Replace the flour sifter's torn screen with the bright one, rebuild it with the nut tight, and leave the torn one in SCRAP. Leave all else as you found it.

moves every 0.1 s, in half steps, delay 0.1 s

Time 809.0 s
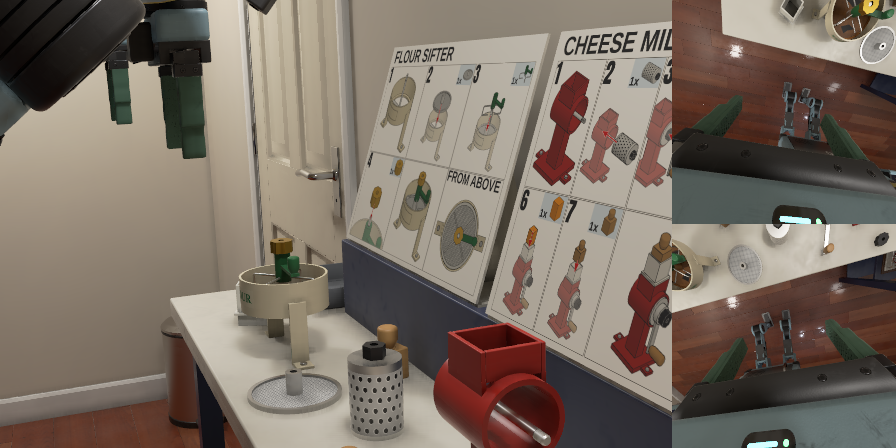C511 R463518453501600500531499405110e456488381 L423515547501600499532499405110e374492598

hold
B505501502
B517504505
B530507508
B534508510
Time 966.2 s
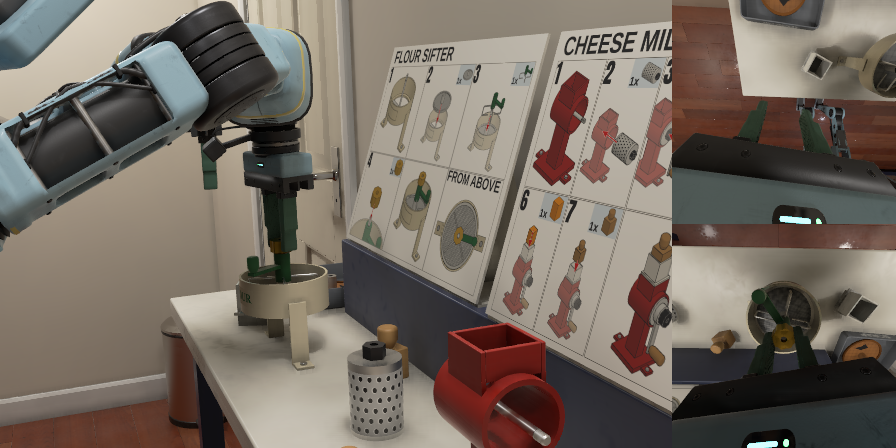C511 R480560530501600500453501588027e471498453 L448544580500600500515500401046e385517615

R497500497500602503500
R496500498501602502500
R496500498501602502500
R497500500503602503500e483476505
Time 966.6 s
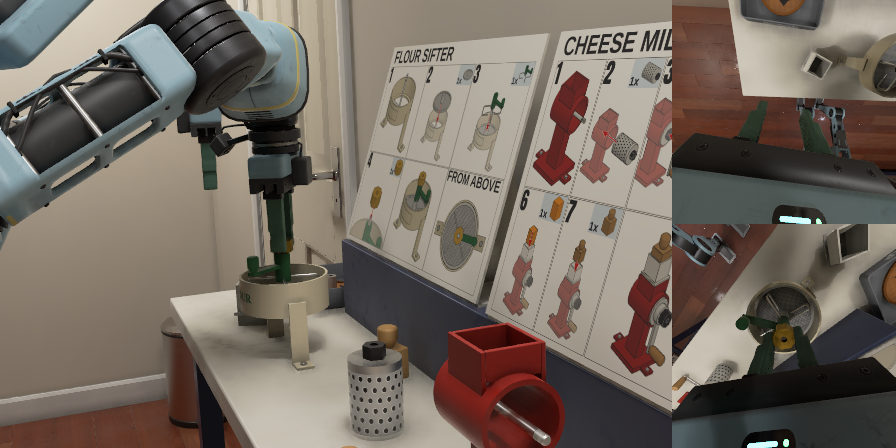C511 R480560529501600499529500596027e469494454 L448544580500600500515500401046e385517615

R497500500503602503500
R497500500501602502500
R498500501501602502500
R498500501501600502500
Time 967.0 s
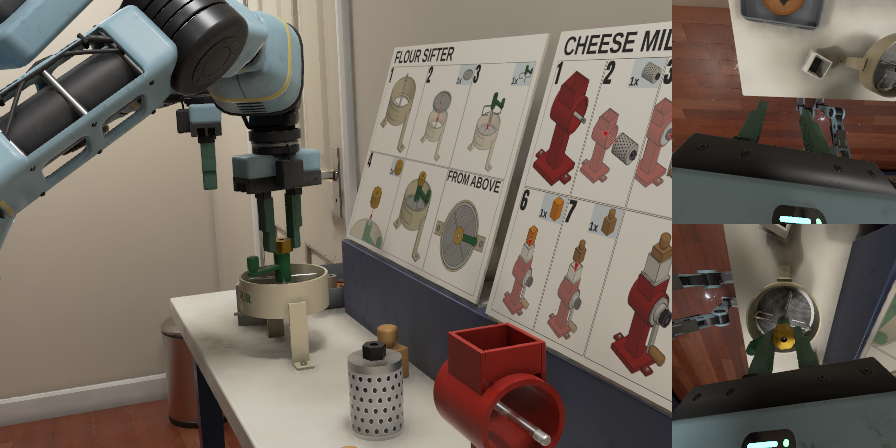C511 R479560529500600499588500548027e464489456 L448544580500600500515500401046e385517615

R500500500501570502500
R501500502501528502500
hold
hold
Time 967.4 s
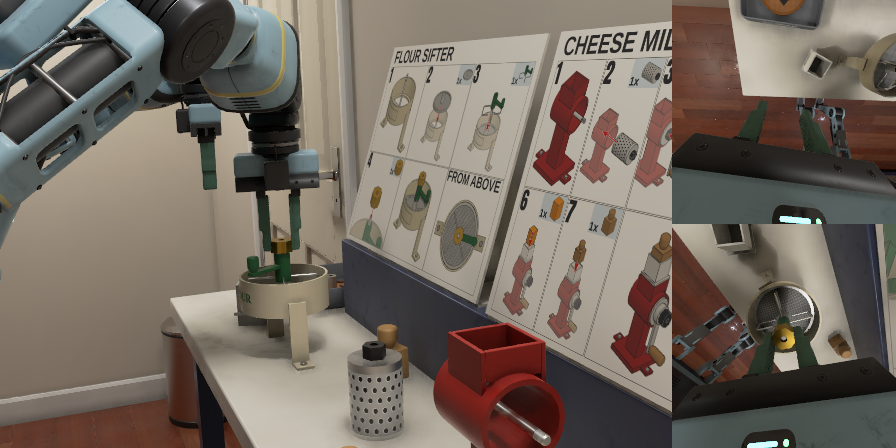C511 R479560529500600499600500508027e461486457 L448544580500600500515500401046e385517615

R501500502500500500512
hold
hold
hold
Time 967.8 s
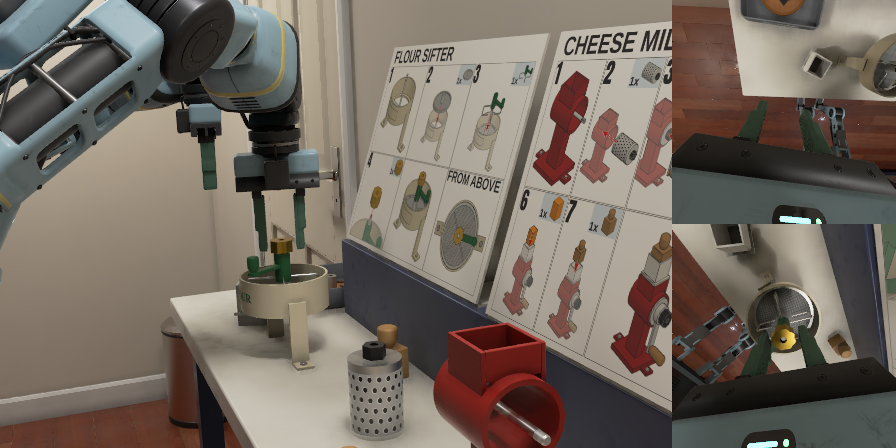C511 R479560529500600499600500508039e461486457 L448544580500600500515500401046e385517615

R499500498501498502500
R499500498501468502500
R500500500500426500500
R500500500500404497500
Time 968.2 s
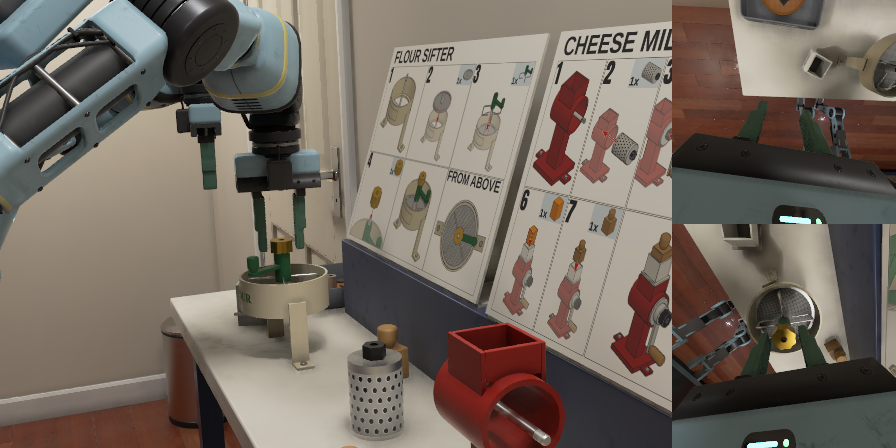C511 R479560529500600500597500526039e462487456 L448544580500600500515500401046e385517615

R498500501502398499500
R500500500500398500500
R500502500500398500500e514518495
R500502500500398500500
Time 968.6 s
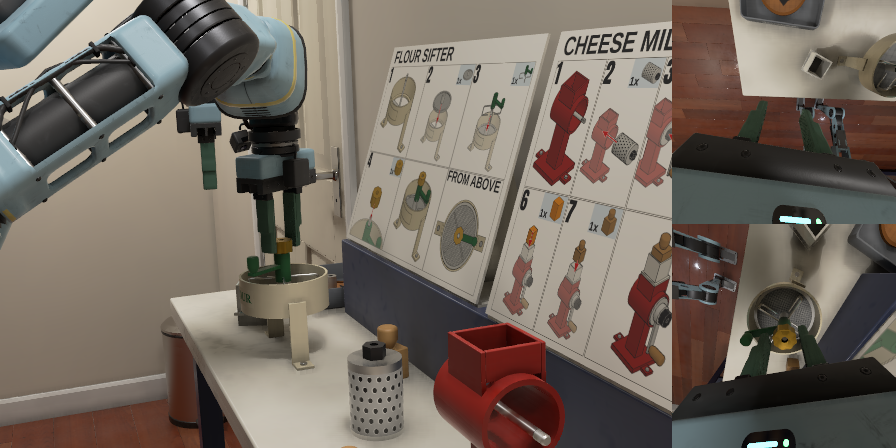C511 R479560529500600500551500586039e467492455 L448544580500600500515500401046e385517615

R498500501502396499500
R500500500502396499500
R500500500499398498500
R500500500499398498500
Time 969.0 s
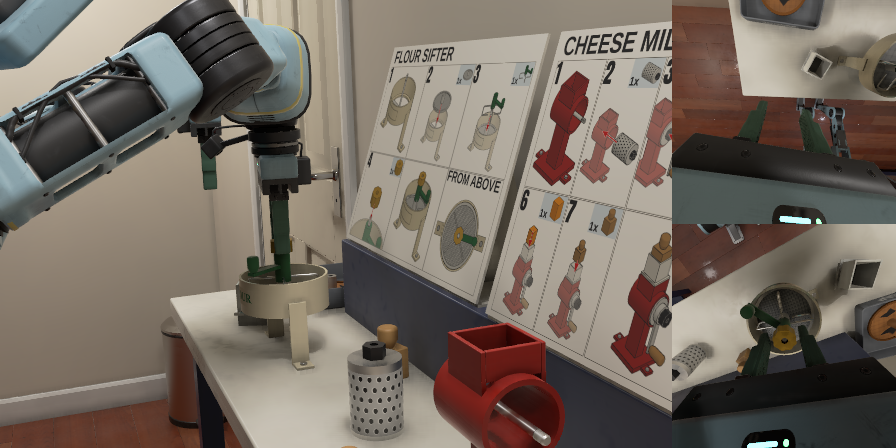C511 R479560529500600500475500597039e470496453 L448544580500600500515500401046e385517615

R500500500500398500500
R500500500500398500500e509516498
R500500500500398500500
R498500501502398499500
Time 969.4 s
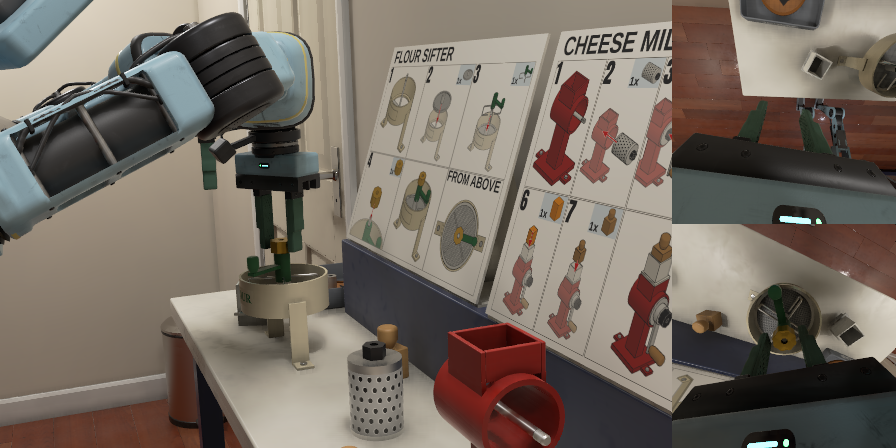C511 R479560529500600500414500551039e473500453 L448544580500600500515500401046e385517615

R500502500500396500500
R500500500500398500500e506514500
R500500500500398500500
R499500498500396500500
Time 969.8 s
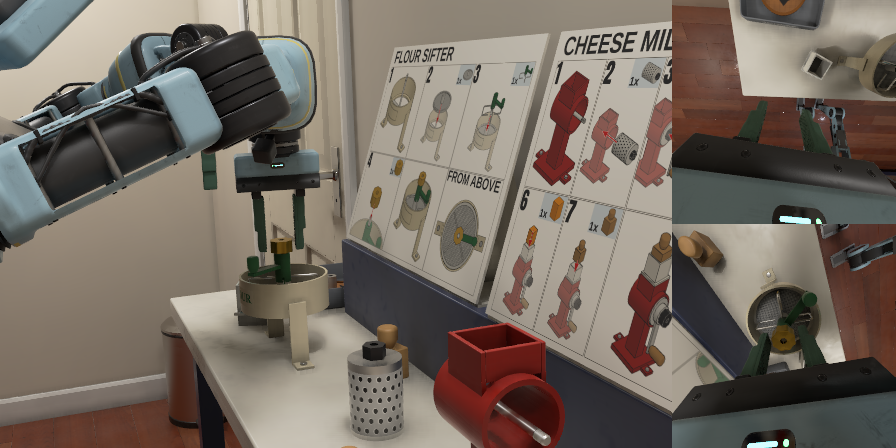C511 R479560529500600500403500475039e475504453 L448544580500600500515500401046e385517615

R500500500500398500500
R500500500500428500500
R500500500500472500500
hold
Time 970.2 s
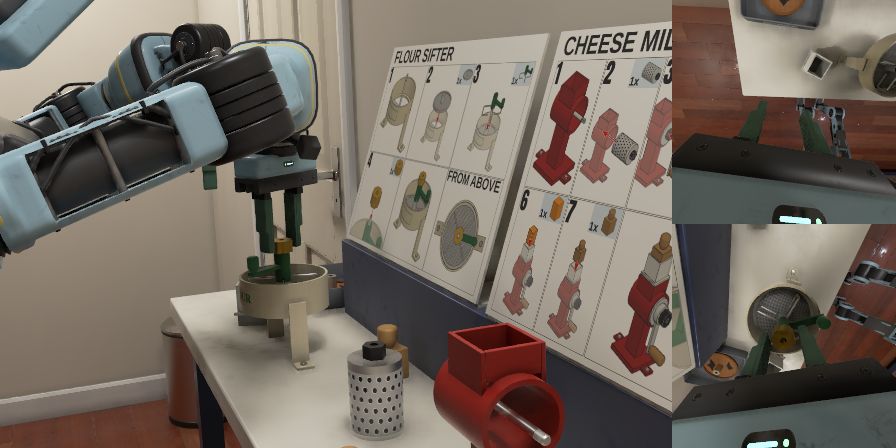C511 R479560529500600500435500424039e476508453 L448544580500600500515500401046e385517615

R500500500500500500461
hold
hold
hold
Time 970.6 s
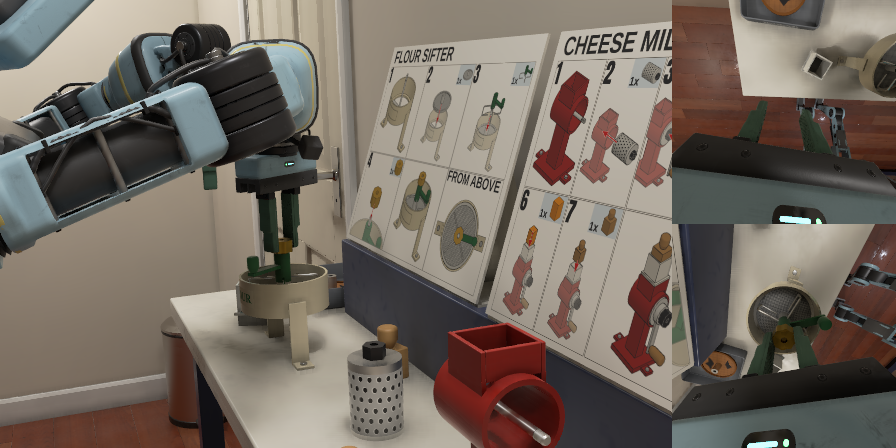C511 R479560529500600500435500424027e476508453 L448544581500600500515500401046e385517615

R499500498500502500500
R499500498500530500500
R499500498500570500500e496486498
R499500498500594500500
R499500498498600501500
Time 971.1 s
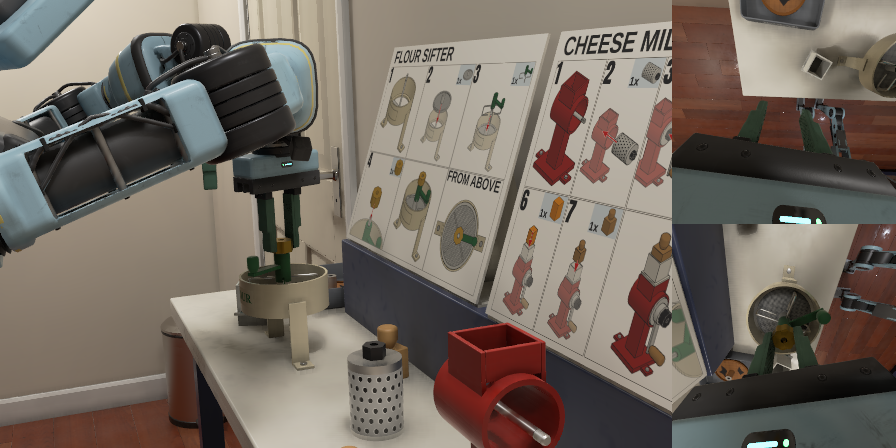C511 R479560529500600500418500442027e476506453 L448544580500600500515500401046e385517615

R499500498500600503500e493482498
R499500498501600502500
R499500498498598501500
R499500498498600501500
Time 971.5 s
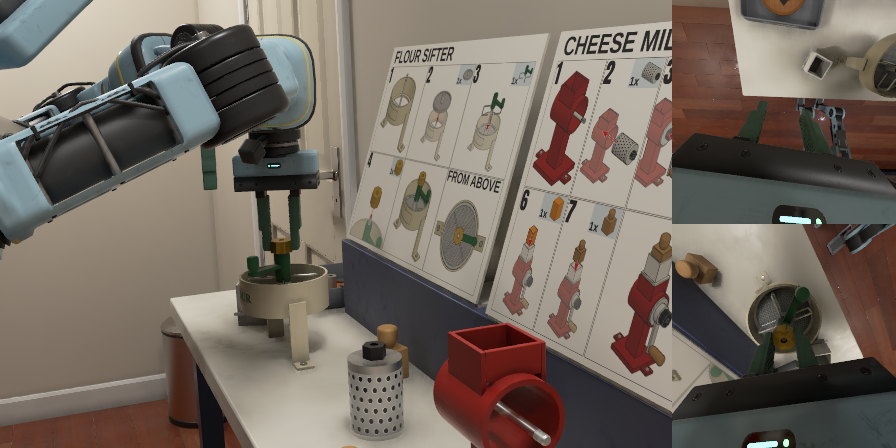C511 R479560529501600500401500514027e474503453 L448544580500600500515500401046e385517615

R499500498500600503500
R499500498500598503500
R499500498500598503500e489480502
R499500498500598503500
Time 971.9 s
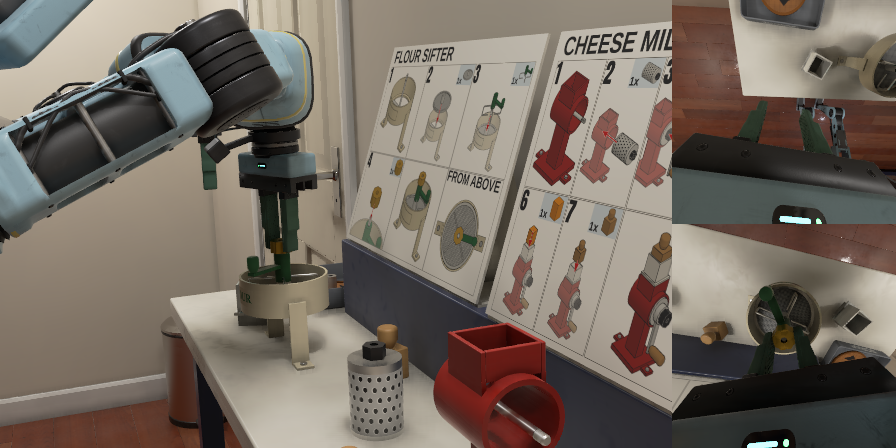C511 R479560529501600500438500579027e472499453 L448544580500600500515500401046e385517615

R499500498500598503500
R499500498501598502500
R499500498501598502500
R499500498501598502500
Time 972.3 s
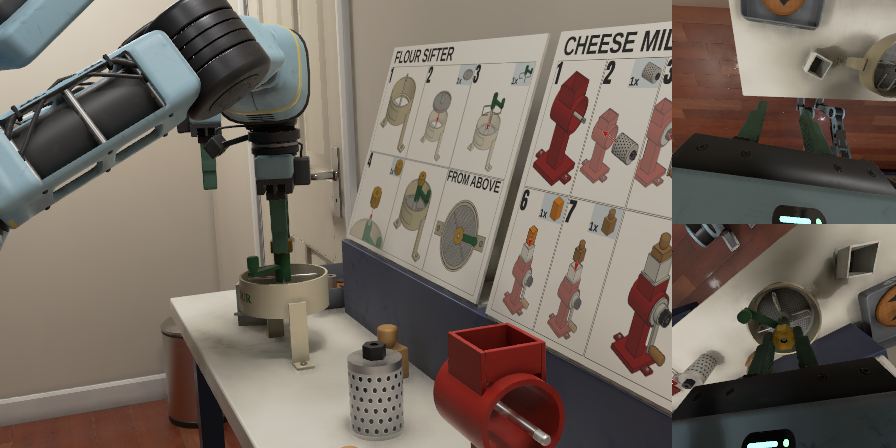C511 R479560529501600500508500600027e469495454 L448544580500600500515500401046e385517615

R499500498501570502500e487482503
R499500498501530502500
hold
hold
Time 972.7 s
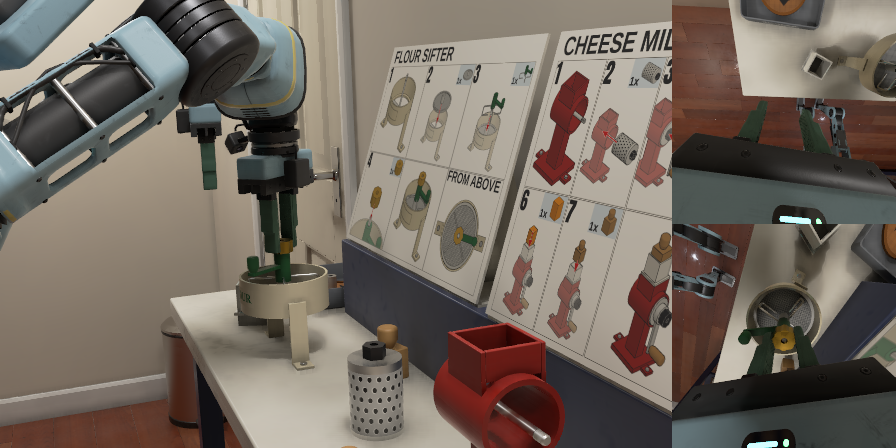C511 R479560530500600500553500585028e467492455 L448544580500600500515500401046e385517615

R502500499500506500520
hold
hold
hold
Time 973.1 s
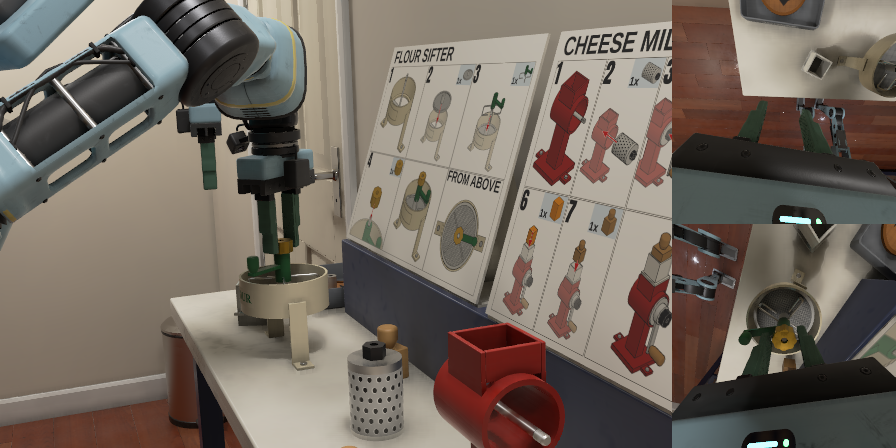C511 R479560529500600500555500584044e467492455 L448544580500600500515500401046e385517615

R500492500500500500500
R500466500
R498440494
R488424474
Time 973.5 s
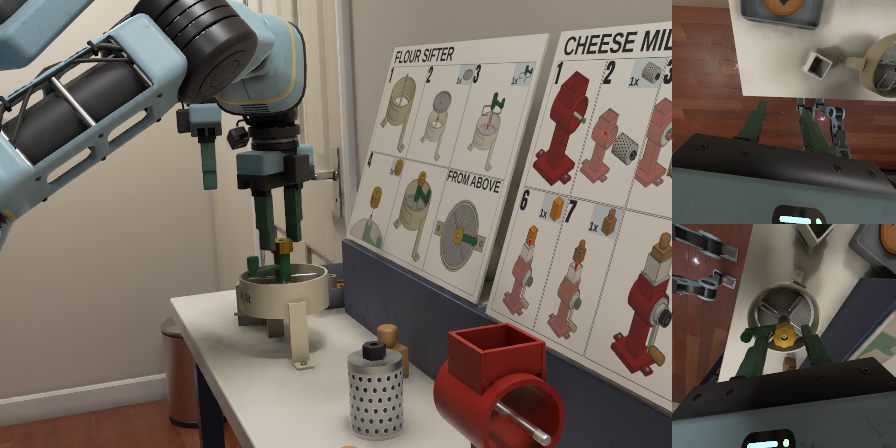C511 R479557529500600500555500583048e466490454 L448544580500600500515500401046e385517615

R475424450e501462446
R462442427498500501500e521480421
R460464415e534500412
R465476424e533512423
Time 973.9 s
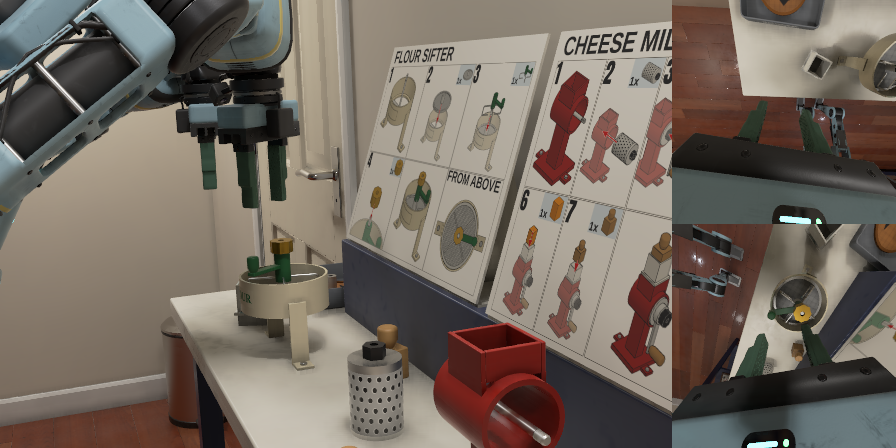C511 R474541519500600500555500583048e467484443 L448544580500600500515500401046e385517615

R474484446e525518446
R486492472e514514474
hold
hold
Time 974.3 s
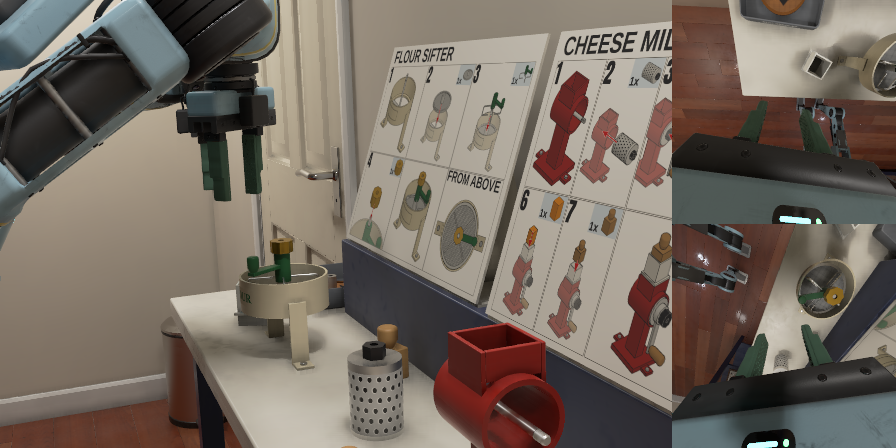C511 R469537507500600500556499583048e473486430 L448544580500600500515500401046e385517615

hold
hold
hold
hold
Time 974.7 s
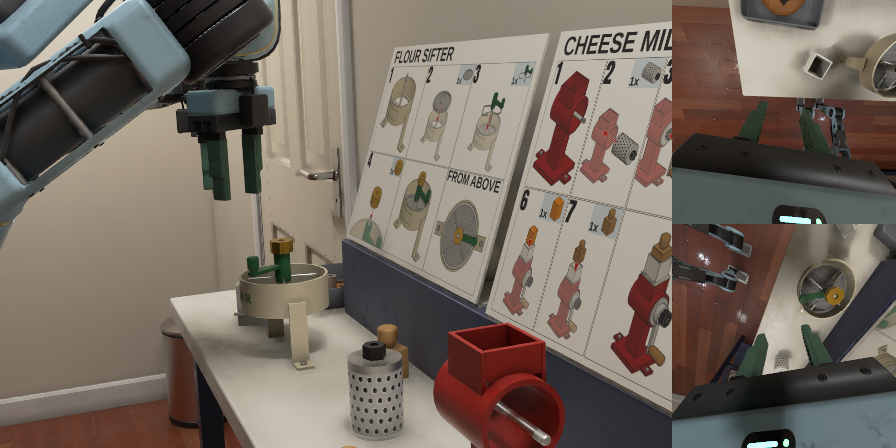C511 R469537507500600500556500583048e473486430 L448544580500600500515500401046e385517615

hold
hold
hold
hold
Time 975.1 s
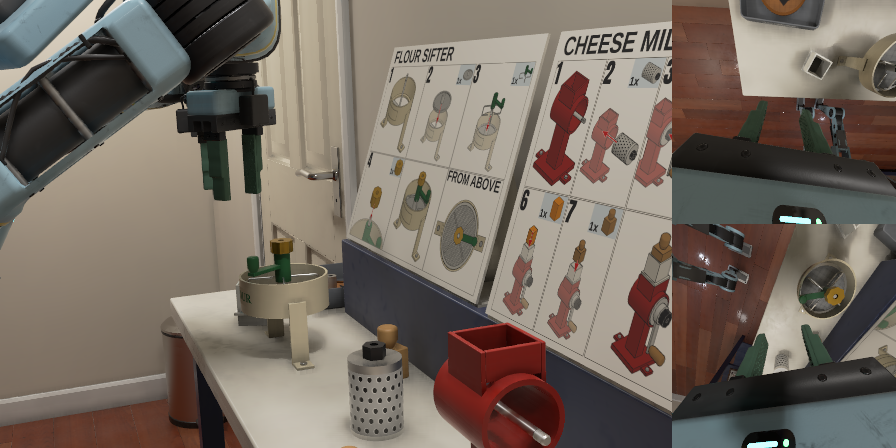C511 R469538507500600500556500583048e473486430 L448544580500600500515500401046e385517615

hold
hold
hold
hold
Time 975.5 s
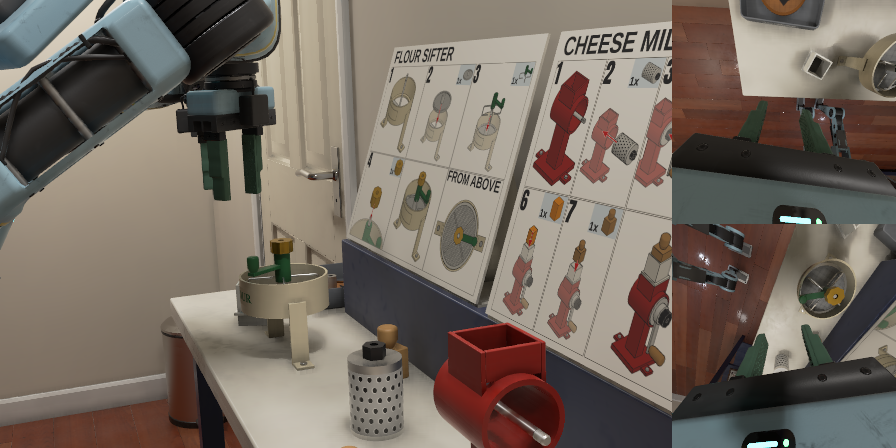C511 R469538507500600500556500583048e473486430 L448544580500600500515500401046e385517615

done
